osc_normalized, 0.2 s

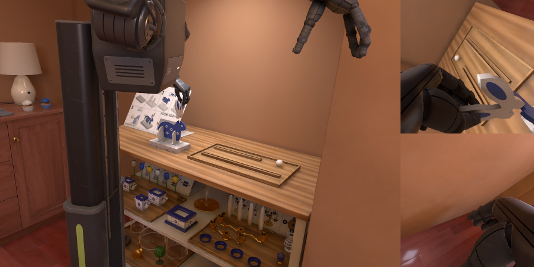R 440 -229 531, 0 0 -100, 100 0 0, 81, tips 13 -10 103, 18 89 104, 3 90 105, -11 90 102, -24 88 86. L 39 641 245, 10 23 -97, -87 49 2, 3, tips 13 -31 104, 20 -47 106, 6 -47 105, -8 -35 47, -19 -35 42. Base. Camera 287 -788 532, -10 95 -29, 99 12 5

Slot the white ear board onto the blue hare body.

[0.000, 0.000, 0.000, 0.000, 0.000, 0.000, -1.00, 0.000, 0.000, 0.000, 0.000, 0.000, 0.000, 0.000, 0.000, 0.000, 0.000, 0.000, 0.000, 0.000, 0.000, 0.000, -0.004, 0.002, -0.029, -0.016, -0.029, -0.007, 1.00, 0.000, 0.000, 0.000, 0.000, 0.000, 0.000, 0.000, 0.000, 0.000, 0.000, 0.000, 0.000, 0.000, 0.000, 0.000, 0.000, 0.000, 0.000]
